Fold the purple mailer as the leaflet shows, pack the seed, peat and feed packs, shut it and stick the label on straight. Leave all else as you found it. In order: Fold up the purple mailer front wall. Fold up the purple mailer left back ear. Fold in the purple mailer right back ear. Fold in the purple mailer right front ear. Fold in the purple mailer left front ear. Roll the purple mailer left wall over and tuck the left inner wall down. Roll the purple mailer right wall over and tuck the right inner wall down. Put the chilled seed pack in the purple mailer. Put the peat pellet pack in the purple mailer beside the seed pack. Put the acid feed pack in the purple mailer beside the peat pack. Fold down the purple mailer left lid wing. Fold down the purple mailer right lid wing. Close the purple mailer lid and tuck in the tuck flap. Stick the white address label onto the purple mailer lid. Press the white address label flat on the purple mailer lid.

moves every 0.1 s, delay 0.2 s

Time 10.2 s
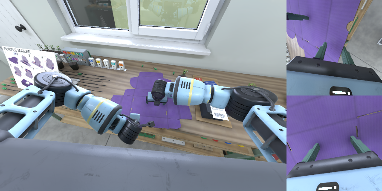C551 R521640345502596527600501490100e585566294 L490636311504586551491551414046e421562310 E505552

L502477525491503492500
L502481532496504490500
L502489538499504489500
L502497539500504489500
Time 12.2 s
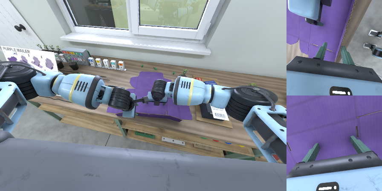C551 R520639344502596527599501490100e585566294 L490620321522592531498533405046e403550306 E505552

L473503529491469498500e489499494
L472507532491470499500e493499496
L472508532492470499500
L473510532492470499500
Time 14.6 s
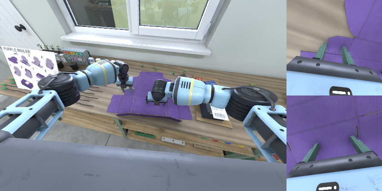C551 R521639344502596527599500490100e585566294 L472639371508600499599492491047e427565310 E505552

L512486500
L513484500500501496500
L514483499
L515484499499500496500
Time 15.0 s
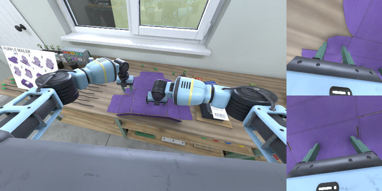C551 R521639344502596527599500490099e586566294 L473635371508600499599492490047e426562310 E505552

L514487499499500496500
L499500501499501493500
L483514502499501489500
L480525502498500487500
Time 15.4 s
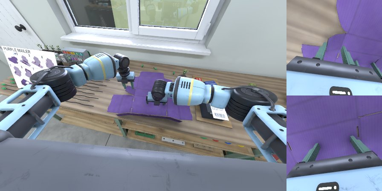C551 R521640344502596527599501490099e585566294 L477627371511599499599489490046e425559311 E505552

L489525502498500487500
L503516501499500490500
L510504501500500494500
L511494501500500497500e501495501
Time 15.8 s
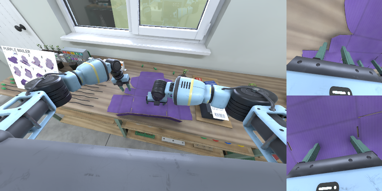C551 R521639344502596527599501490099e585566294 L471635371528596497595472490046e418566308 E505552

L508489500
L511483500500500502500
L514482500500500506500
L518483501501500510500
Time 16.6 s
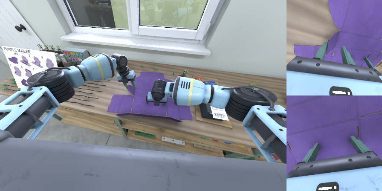C551 R521640344502596527599500490099e585566294 L481626370521598498597479490046e424560311 E505552

L506503508497501508500
L504503508498500507500
L504502506498500507500
hold
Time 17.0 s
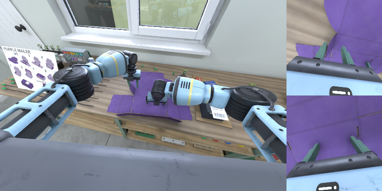C551 R520640344502596527599500490099e585566294 L485626373505600493599494490046e444559311 E505552

hold
hold
L500502502500500500460
L501501502500500501460
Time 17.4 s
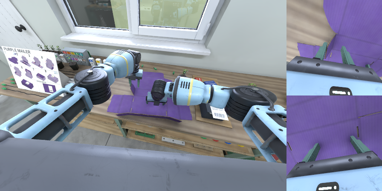C551 R520640344502596527599501490099e585566294 L486627374499600491599500490046e459559308 E505552

L501501502500500500460e499500501
Le496500501
L499502502
hold
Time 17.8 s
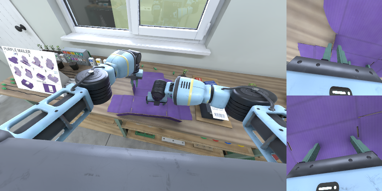C551 R520640344502596527599501490099e585566294 L486627374499600492599500490011e459558308 E505552

hold
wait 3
L500503502
L500504502
hold
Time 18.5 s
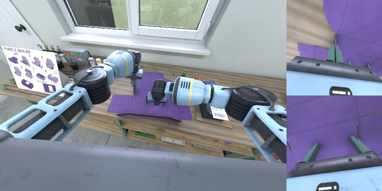C551 R521640344502596527599501490099e585566294 L486627374499600492599500489002e459559309 E505552

hold
R501516500 L500502503502500501506
R501517500 L500501501504500501500
R501518500 L499500496505499499500
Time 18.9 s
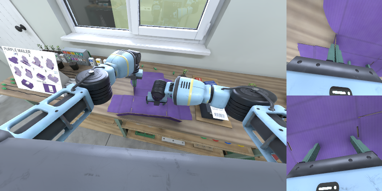C551 R520640345502596527599501490099e585566294 L486627374499600492599500489002e460559308 E505552

R501519499 L499499493505500499500
R501520499 L499498492503500499500e468493504
R501521500 L499498491502500500506e476492502
L499497487504500500500
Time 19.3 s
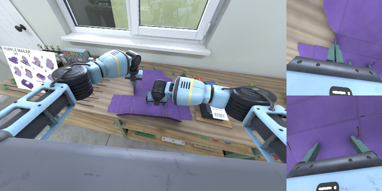C551 R521640344502596527599501490099e585566294 L486625372500600501599500489002e442557312 E505552

L499497482508500499500
L498497478510500498500
R501521502 L498500474511500498506
R501521503 L499503473512501499500
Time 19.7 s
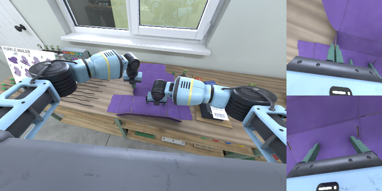C551 R520639344502596527599501490099e585566294 L485623367501599514599500490003e428554312 E505552

L500507473512501499500
L500511474512501498500e480500494
L500515475512502498500
L500518477512502499500
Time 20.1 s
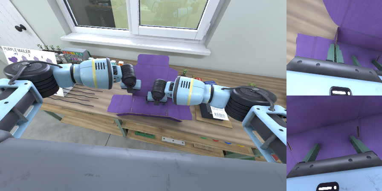C551 R521639345502597526599501490099e585566295 L484623357503594535600501491003e414552310 E505552

L501522479512502499500
L502520483510502499500
L502514490
hold
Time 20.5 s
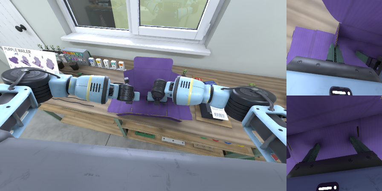C551 R521640345502597526599500490099e585566295 L483629349505584554600500491003e409556308 E505552

L503504498
hold
L503505498498502500490
L503509498
R505515503500499499460 L503513498
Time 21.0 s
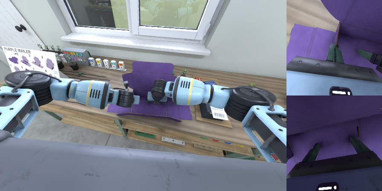C551 R521640345502597526599500490099e585566295 L483631347505582557600500491003e408559307 E505552

R515501502500499500460 L503519498
R529490501502497500460 L503522498e505507501
R540486502507493502460e545486486 L502523498
R543490501510489504460e551488478
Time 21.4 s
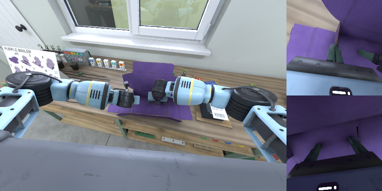C551 R523640344502597525600500490084e587566294 L483631347505582557600499491002e409560307 E505552

R545496502510488505460e552493471
R545499502510488505460e549496467
R546499501510488505500e546496464
R545499502510488505500e541495463
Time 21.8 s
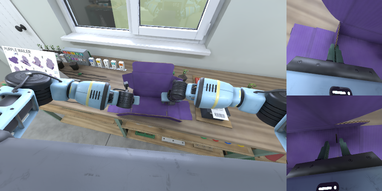C551 R541635344493593537600505504026e607561285 L483631347505581558600500492002e409559307 E505552

R543499505511488504500e534495465
R536500512509490504500e523495474
R525501525505494503500e506495494
R514502536502497501500
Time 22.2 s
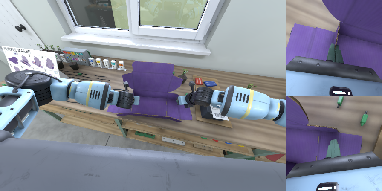C551 R560634344480584550597509524000e625559269 L483631347505581558600500492002e408559307 E505552

R502503540501497501500
R492504535502494503500
R480504523506487506500
R477504508507485506500
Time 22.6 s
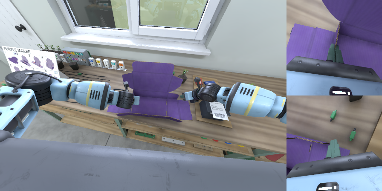C551 R567634357473581553594511531000e624558271 L483631347505581558600500492002e409559307 E505552

R485503491504492504500e504501496
R494502478
R498501473500501501500
R495502474498503501500
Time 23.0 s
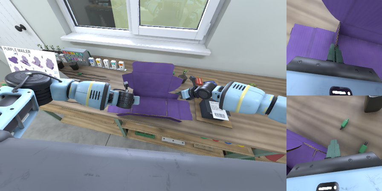C551 R559634360459574553587514547000e621560273 L483631347505581558600500492002e409559307 E505552

R489503477496507499500
R484502480495511498500
R481501482494513498500
R476501484493516498500
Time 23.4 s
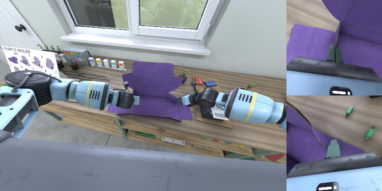C551 R556634348462575553589516542000e626562267 L483631347505581558600500492002e408559307 E505552

R465502490491522497500
R456502499490525496500
R452502512492520497500e447512540
R452503524493512498500e445505538
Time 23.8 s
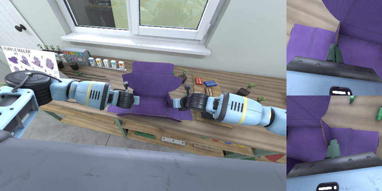C551 R546634341479582553598515516000e620568272 L483631347505581558600500492002e408559307 E505552

R467504535494506496500e452500531
R484502532496503496500e466497520
R494501519
R498493505
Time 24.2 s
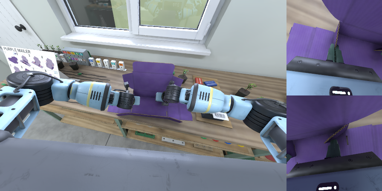C551 R529634349495588547599510493000e599571287 L484631347506581559600499492002e409559307 E505552

R501475497
R501462489
R504462482498500500500e515480499
R510471476495500500500e518482496
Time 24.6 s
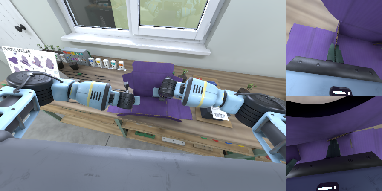C551 R527629352497589546599508492000e596569289 L483631347505581559600499492002e409560307 E505552

R519486467491500499500e523488491
R524497460488500499500e526494486
R527500457487500499500e527496483
R527500456487501499500e527495482
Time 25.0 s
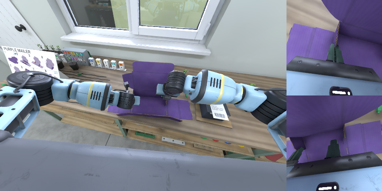C551 R531616341497592540599507491000e603561287 L483631347505581559600499492002e409560307 E505552

R527501455486501499500
R527501456486500499500
R526502456486500499500
R521510460487501499500
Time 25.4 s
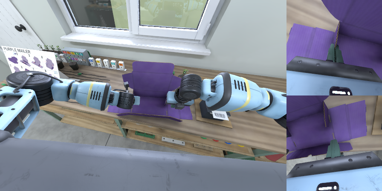C551 R542615321498597523599504490000e615560280 L483631347505581559600499492002e409559307 E505552

R511524467488501499500
R504538477490500499500e501514494
R500546490e497518497
R502541505e496516498
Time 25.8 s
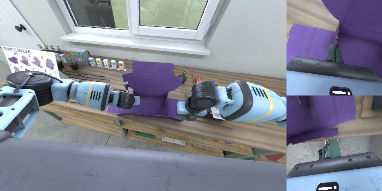C551 R550620304499600505599501488000e622561272 L483631347505581559600499492002e409559307 E505552

R509524522
R511507537
R506501546
R497501546
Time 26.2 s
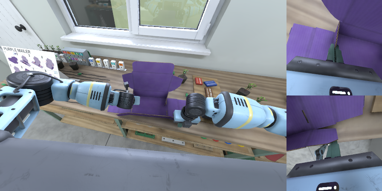C551 R552635307500600500599500489000e620567272 L483631347505581559600499492002e409560307 E505552

R487501536
R479501527
R476501523e475500520
R473501520e474499519
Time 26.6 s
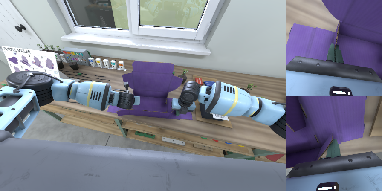C551 R551635322500600500599500489000e614567278 L483631347505581559600499492002e409560307 E505552

R466501512
R461501502
R464502492
R471501485
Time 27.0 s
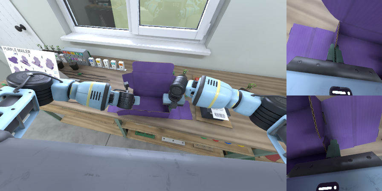C551 R539635329500600501599500489000e602568286 L483631347505581559600499492002e409559307 E505552

R479501479
R485501481
R493502490
R498494499e501494502
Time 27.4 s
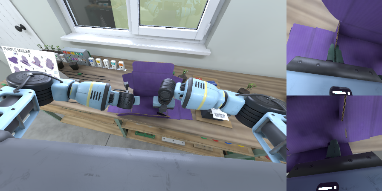C551 R526635323500600501599500489000e595570289 L483631347505581559600499492002e409559307 E505552

R501475504e503484504
R503460507500500500540e506478504
R509462507503500500540
R519476507509500499540
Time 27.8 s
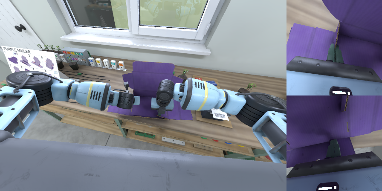C551 R524630320500600501599500489000e595568290 L483631347505581559600499492002e409559307 E505552

R533498507516500498540
R536511506518501498534
R522510503511500499500
R506508501
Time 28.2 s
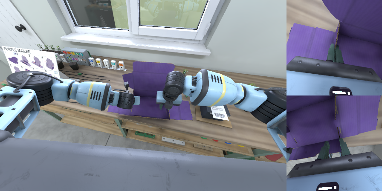C551 R532620323502599515599500489041e604562287 L484632347506581559600499492002e409560307 E505552

hold
hold
hold
R500519504504500500500
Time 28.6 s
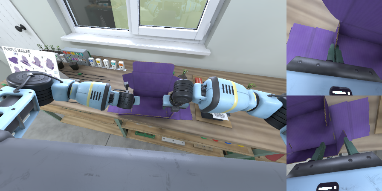C551 R538621323503597525599499489061e609562283 L483632347506581559600499492002e409560307 E505552

R501533507510500500500e501515495
R499544506510500501500
R494550505508499502500
R501498507501500501500 L499502503500500500500
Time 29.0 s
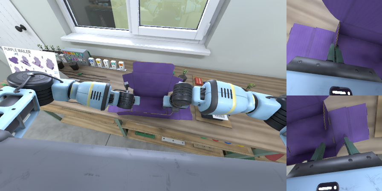C551 R540624327507594535599497488062e609563283 L483632348505581559600499492002e409560308 E505552

hold
hold
L500502500
hold
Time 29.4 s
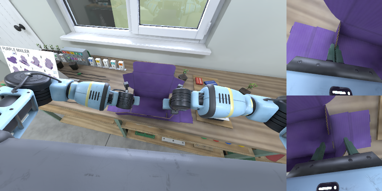C552 R540626325507593536599497489060e609564281 L483631346507581558599499490002e408559306 E505552

hold
R500493504499501500500
R499483506498501500520
R495478502496504502500
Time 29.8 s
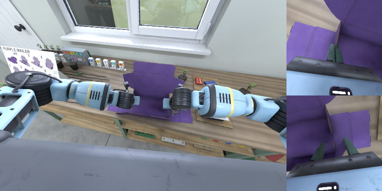C552 R540626326506593536599497489060e609564281 L483631347506581558599499490002e408559306 E505552

R492481495494506503500
R493489495496504502500
hold
hold
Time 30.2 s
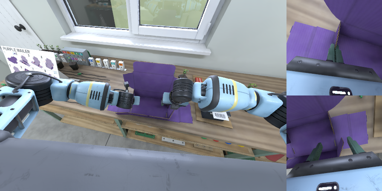C552 R538617326506595531599499483080e608561284 L484631347506581558599499490002e408559306 E505552

hold
hold
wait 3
R501502500500501501500
hold
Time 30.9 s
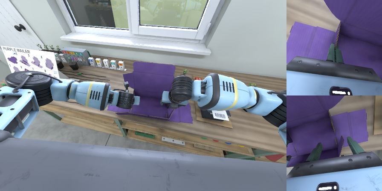C552 R537616326506595530598499482080e608561284 L484631347506581558599499490002e408559306 E505552

R500502500500500500500
hold
R500501500
R501502500498500500475
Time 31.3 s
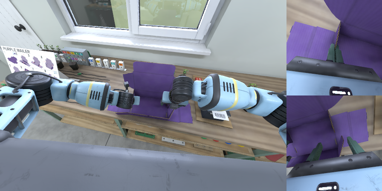C552 R537617326506595530598500482080e608561284 L483631347506581558599499490002e408559306 E505552

R505509495491500502500e503499498
R509517491485499503500
R510524492486499502500
R507530494490500502500
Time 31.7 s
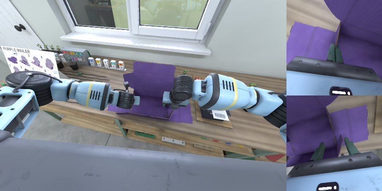C552 R539619324504598522598500482057e608561283 L484631347506581558599499490002e408559306 E505552

R504535496
R499534500499500500481
R485522507
R471508512500500500500e473504516
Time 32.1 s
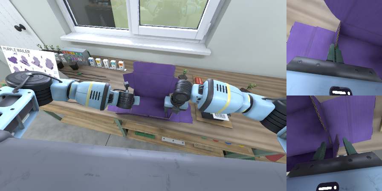C552 R541633322502600510598500482055e609566281 L483631347506581558599499490002e408559306 E505552

R467501508
R470500501
R473499494
R475499489
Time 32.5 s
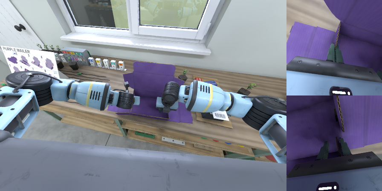C552 R530636325502600509598500483036e600569286 L484631347506581558599499490002e409559306 E505552

R478500483
R483501480
R490501485
R496500491
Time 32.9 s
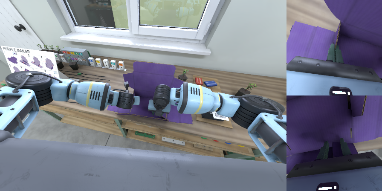C552 R520636320502600510598500483036e592572289 L484631347507581558599499490002e408559306 E505552

hold
R502501501
R508501512
R516500523e507492500
